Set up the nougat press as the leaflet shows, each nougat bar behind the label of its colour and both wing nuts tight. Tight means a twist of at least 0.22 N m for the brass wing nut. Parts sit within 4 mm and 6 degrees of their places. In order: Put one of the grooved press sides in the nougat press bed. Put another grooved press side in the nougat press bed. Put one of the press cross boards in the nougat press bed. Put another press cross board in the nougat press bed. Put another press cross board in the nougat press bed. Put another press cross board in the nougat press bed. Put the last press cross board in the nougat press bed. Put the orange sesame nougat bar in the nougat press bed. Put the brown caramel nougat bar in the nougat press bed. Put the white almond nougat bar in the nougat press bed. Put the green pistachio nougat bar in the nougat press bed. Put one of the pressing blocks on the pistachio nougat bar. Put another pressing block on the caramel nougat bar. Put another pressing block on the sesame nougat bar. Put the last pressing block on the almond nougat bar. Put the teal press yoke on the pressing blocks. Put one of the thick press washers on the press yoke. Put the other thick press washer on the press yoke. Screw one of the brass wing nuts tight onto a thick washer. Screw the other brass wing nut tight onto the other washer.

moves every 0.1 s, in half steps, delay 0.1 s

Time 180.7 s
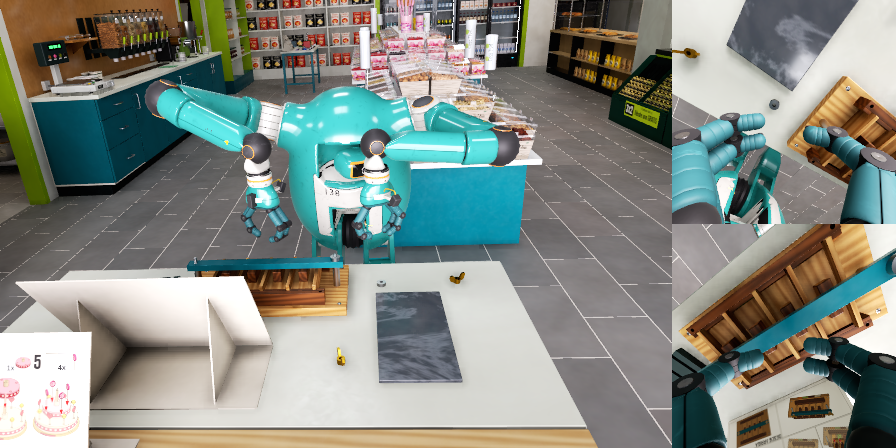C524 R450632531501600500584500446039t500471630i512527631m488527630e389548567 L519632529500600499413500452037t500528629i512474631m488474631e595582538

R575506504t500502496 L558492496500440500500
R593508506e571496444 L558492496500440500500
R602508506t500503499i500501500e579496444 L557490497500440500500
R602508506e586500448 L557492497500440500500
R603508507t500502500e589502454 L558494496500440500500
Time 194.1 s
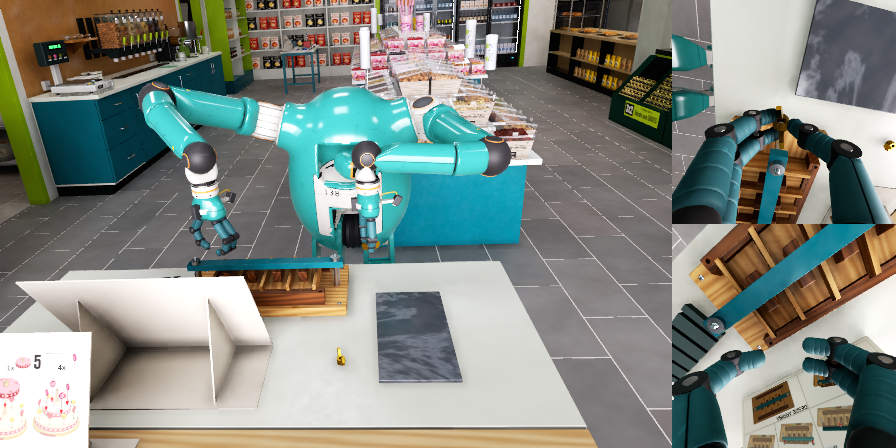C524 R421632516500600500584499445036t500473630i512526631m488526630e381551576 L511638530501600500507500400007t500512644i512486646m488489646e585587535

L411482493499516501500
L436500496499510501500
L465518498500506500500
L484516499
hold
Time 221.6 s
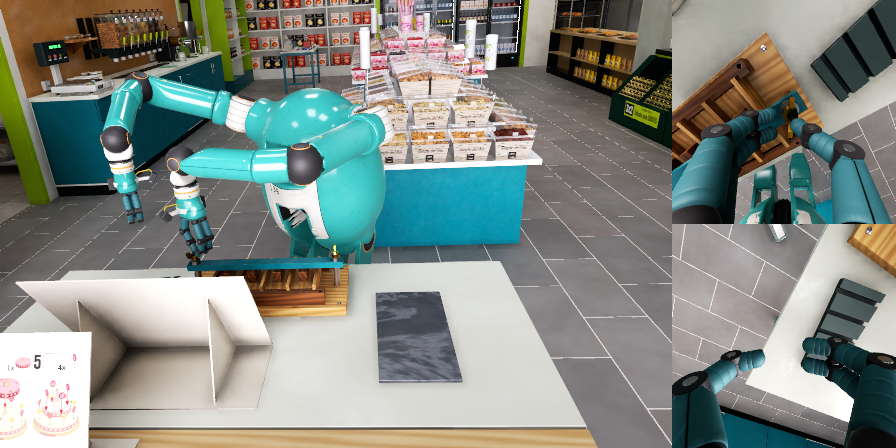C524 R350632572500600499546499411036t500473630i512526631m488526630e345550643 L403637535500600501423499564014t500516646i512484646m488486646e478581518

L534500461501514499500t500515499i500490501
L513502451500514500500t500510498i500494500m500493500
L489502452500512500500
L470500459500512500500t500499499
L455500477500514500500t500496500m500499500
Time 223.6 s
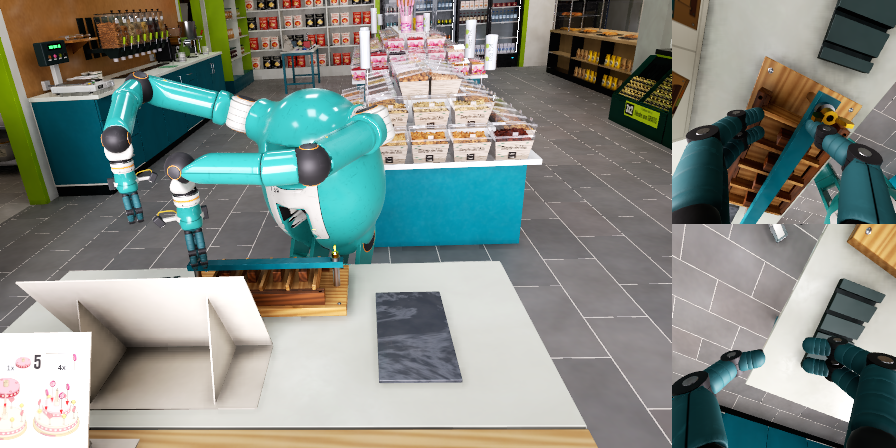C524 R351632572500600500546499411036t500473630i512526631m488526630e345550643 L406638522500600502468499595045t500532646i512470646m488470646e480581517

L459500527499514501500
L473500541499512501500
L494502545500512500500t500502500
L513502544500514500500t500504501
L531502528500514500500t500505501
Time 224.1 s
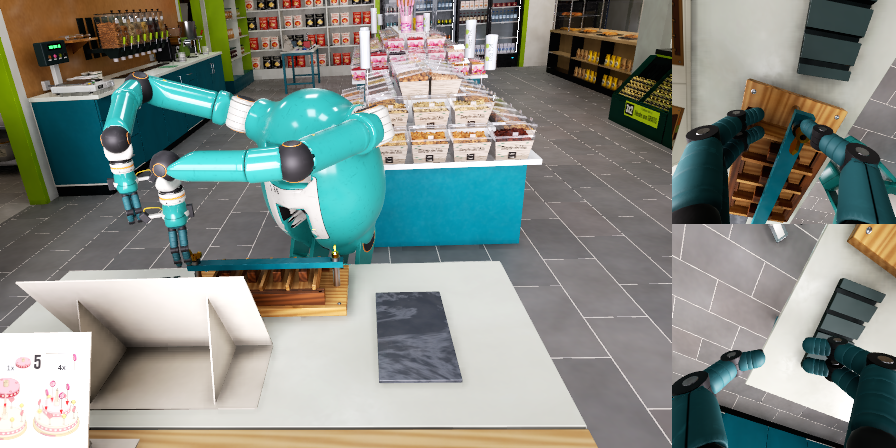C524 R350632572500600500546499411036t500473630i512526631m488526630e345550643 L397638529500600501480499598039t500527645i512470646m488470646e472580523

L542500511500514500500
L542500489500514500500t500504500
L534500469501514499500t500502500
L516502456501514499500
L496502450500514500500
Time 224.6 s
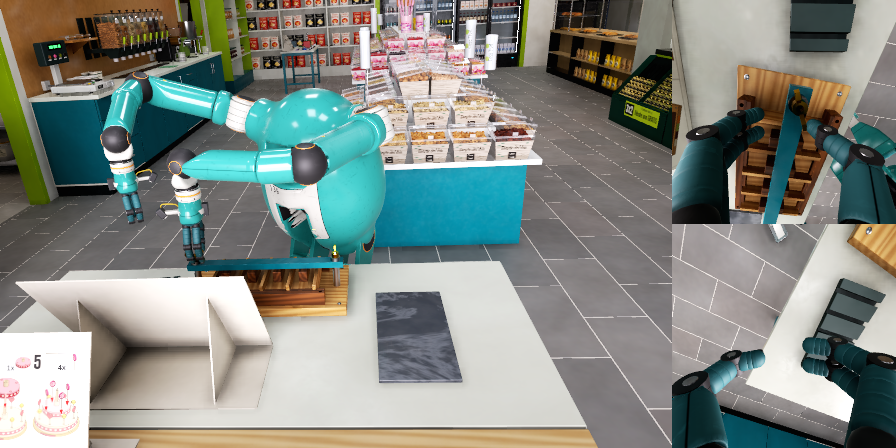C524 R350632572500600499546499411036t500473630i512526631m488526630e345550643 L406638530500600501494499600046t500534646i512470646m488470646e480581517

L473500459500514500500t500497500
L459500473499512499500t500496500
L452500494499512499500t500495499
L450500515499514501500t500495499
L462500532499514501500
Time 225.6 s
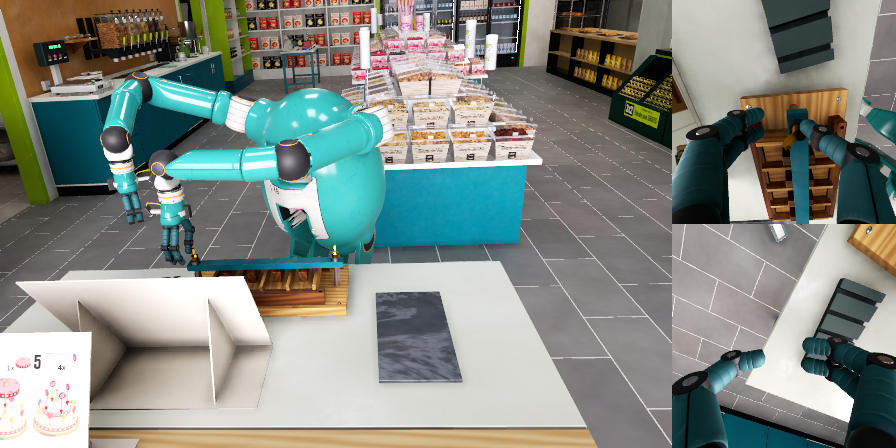C524 R350632572500600500546499411036t500473630i512526631m488526630e345550643 L396638531500600501520499598039t500527645i512470646m488470646e471580524

L540500483501514499500t500505501
L528502466501514499500t500504501
L509502455500514500500
L487500453500514500500
L468500465499514499500t500498500
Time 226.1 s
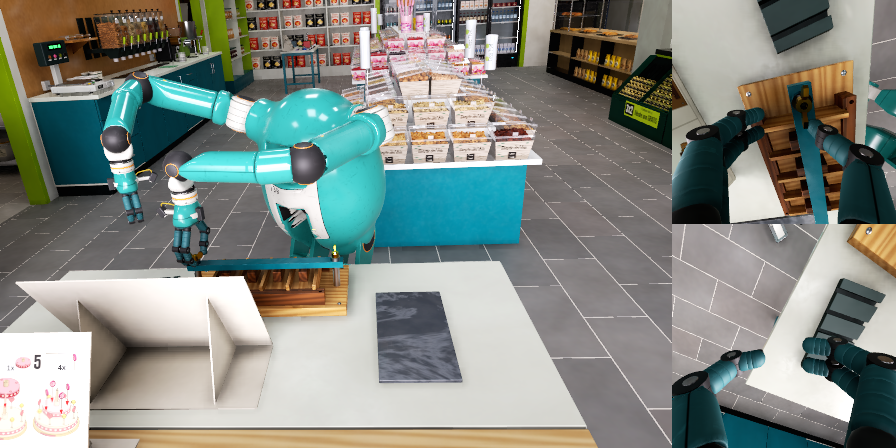C524 R350632572500600499546499411036t500473630i512526631m488526630e345550643 L404638527500600501533499595047t500535646i512470646m488470646e478581518

L455500480499514499500t500496499
L450500501500514500500t500495499
L455500522499514501500t500495499
L469498539499514501500t500496499
L487500549499512501500t500498500
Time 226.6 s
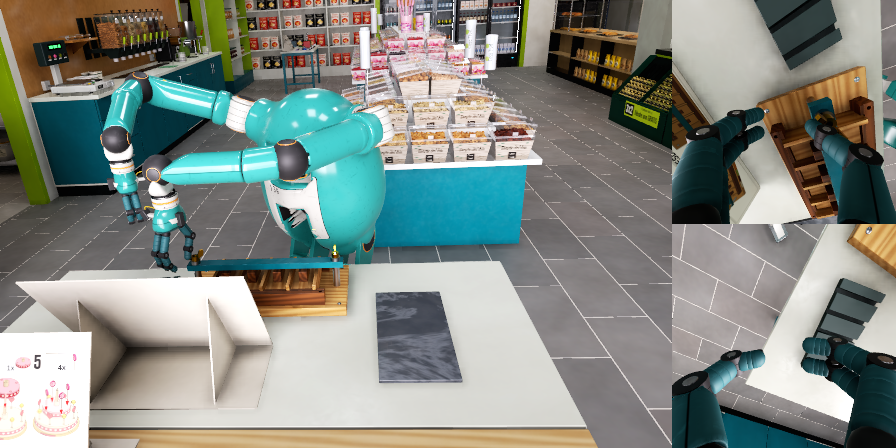C524 R350632572500600500546499411036t500473630i512526631m488526630e345550643 L393639523501600501545499589044t500531645i512470646m488470646e468580526

L511504545501512501500
L527504533501512501500
L523504517500508500500t500504501
Lt500505501
Lt500507501
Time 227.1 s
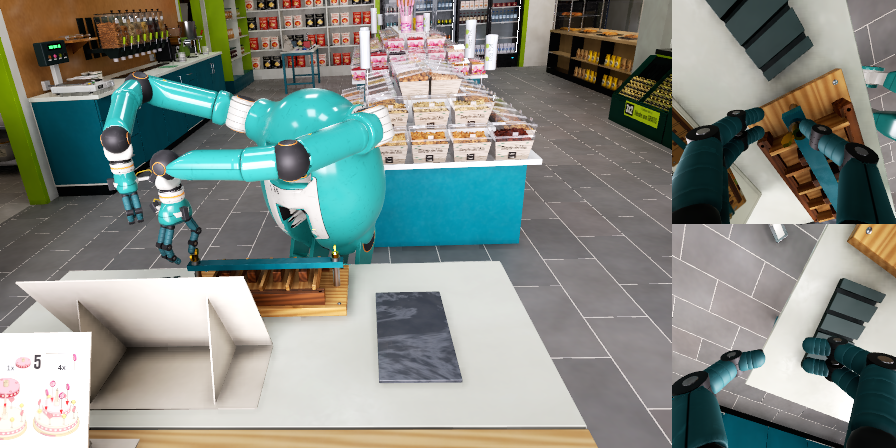C524 R350632572500600500546499411036t500473630i512526631m488526630e345550643 L395639533500600501555500584038t500526645i512470646m488470646e469580524

Lt500508501
Lt500508501
L507502499t500508501
L511504500
L513504499t500507501
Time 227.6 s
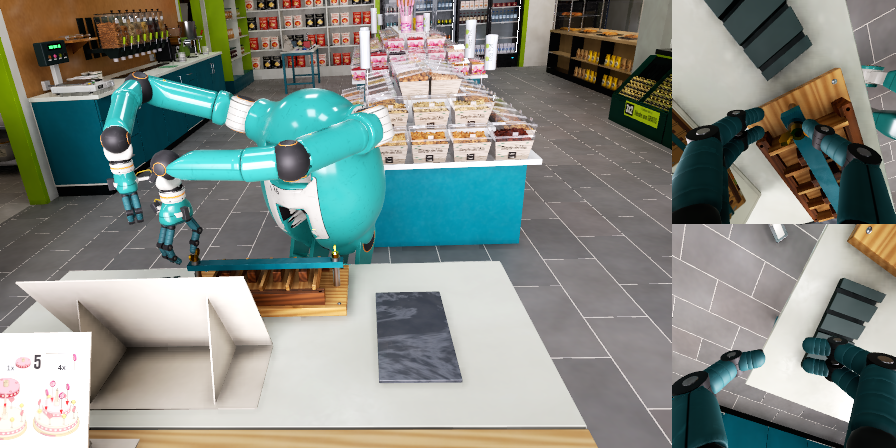C524 R350632572500600500546499411036t500473630i512526631m488526630e345550643 L395639533500600501555499584042t500530645i512470646m488470646e470580524

L514502497
L516502496
L514502494
L516500493
L517500492t500505501
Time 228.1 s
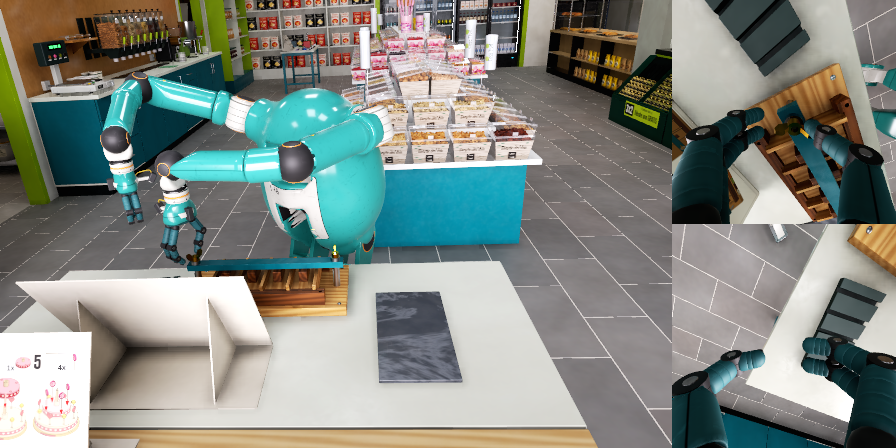C524 R350632572500600499546499411036t500473630i512526631m488526630e345550643 L397639533499600501555500584044t500531645i512470646m488470646e472581522

L517502489
L517502486
L517502483
L518502482
L518502479t500503500
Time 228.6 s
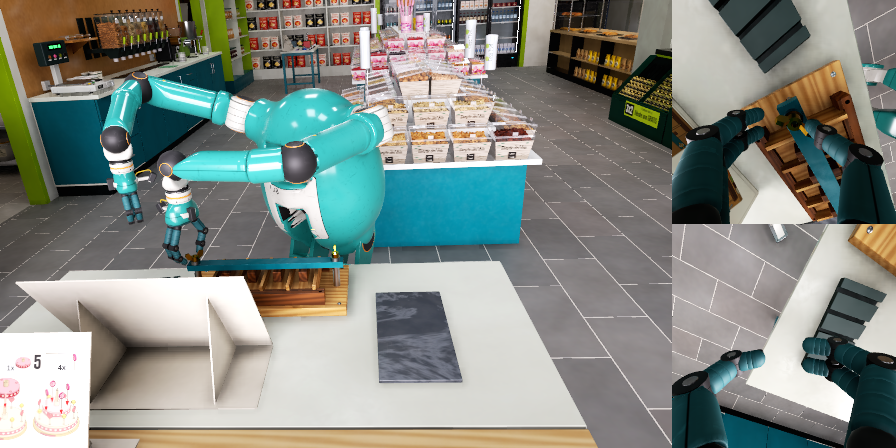C524 R350632572501600499546499411036t500473630i512526631m488526630e345550643 L399639532499600501554500584045t500533646i512470646m488470646e474581521

L518502476
L518502473t500501500
L503500500500500500500
Lt500498500
Lt500497500
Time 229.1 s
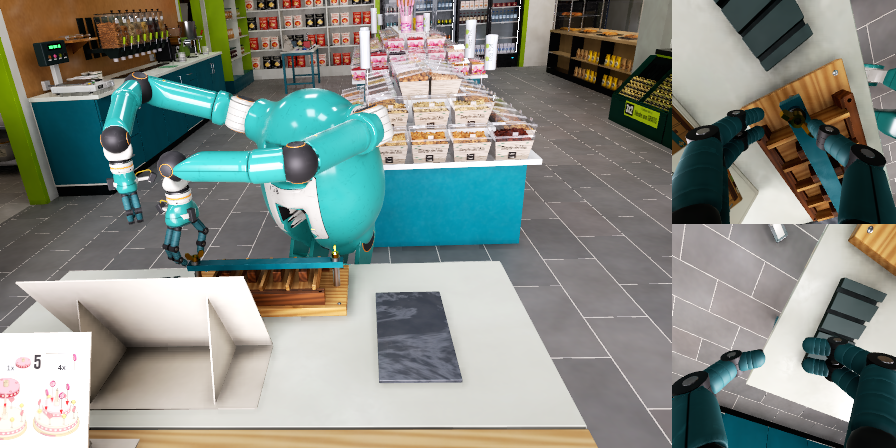C524 R350632572500600499546499411036t500473630i512526631m488526630e345550643 L399639531499600502553499585048t500535646i512470646m488470646e474581521

Lt500497500
Lt500496499
Lt500496499
Lt500502499i500493500m500494500
L499496501499502499500t500505499i500492500m500492500
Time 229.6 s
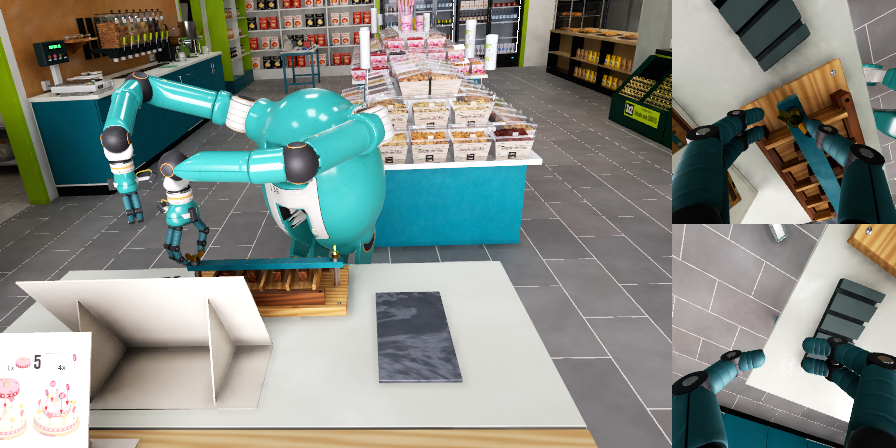C524 R350632572500600499546499411036t500473630i512526631m488526630e345550643 L400639532499600502554499584047t500534646i512470646m488470646e475581521

L494488506497502497500t500506499i500493500m500493500
L494468506t500505500
L503450500t500501500
L524432487
L545426478501500501500
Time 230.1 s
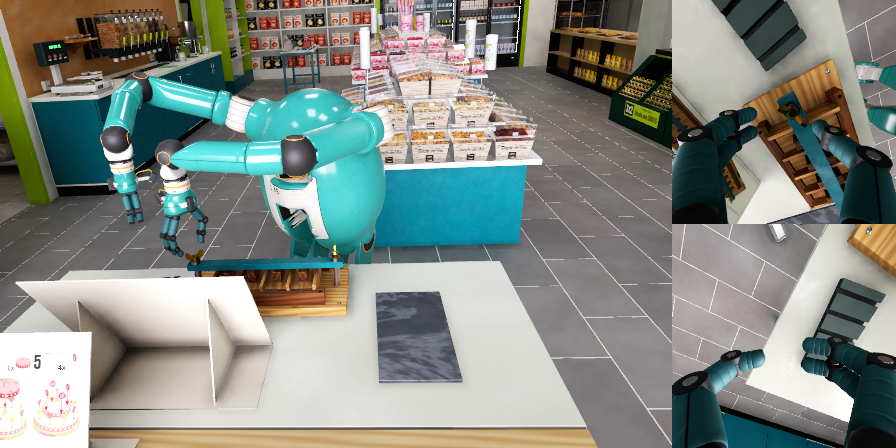C524 R350632572500600499546499411036t500473630i512526631m488526630e345550643 L400631532500600500555500584060t500540645i512463646m488463646e473577521

L559430469
L562448466503498500500
L551474472
L534498483
L516504493
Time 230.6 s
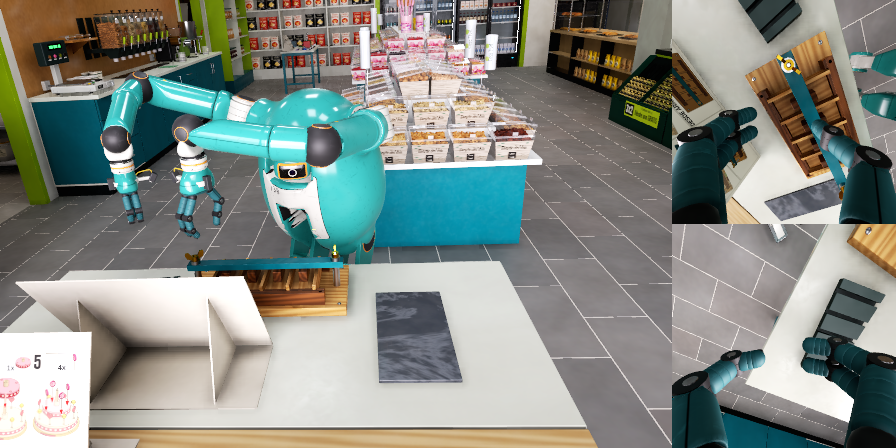C524 R350632572500600499546499411036t500473630i512526631m488526630e345550643 L415617525498600502554500584060t500539645i512462646m488463646e488569514

L503500497500500500500
L500500500
hold
hold
hold
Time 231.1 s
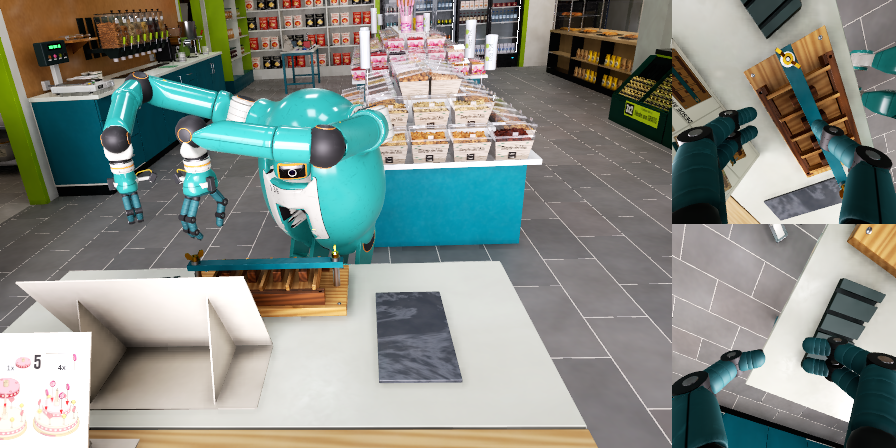C524 R350632572500600499546499411036t500473630i512526631m488526630e345550643 L416618524498600502554499584060t500539645i512462646m488463646e490570513

hold
hold
hold
hold
hold
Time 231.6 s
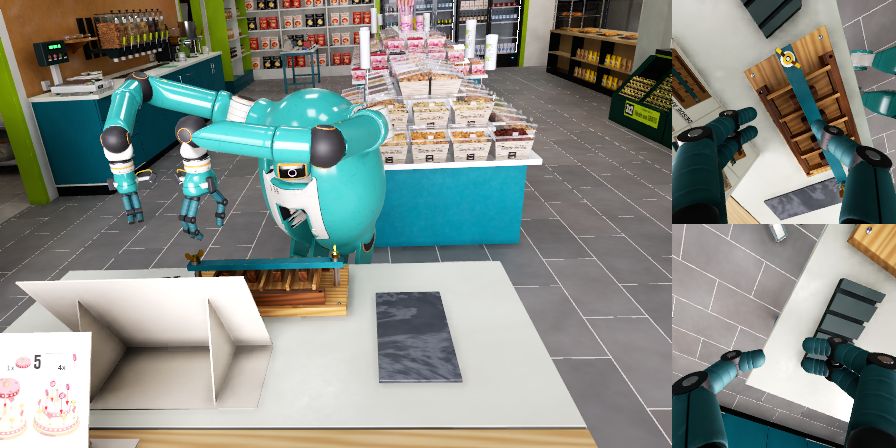C524 R350632572500600499546499411036t500473630i512526631m488526630e345550643 L416618524499600502554499584060t500539645i512462646m488463646e490570513

done
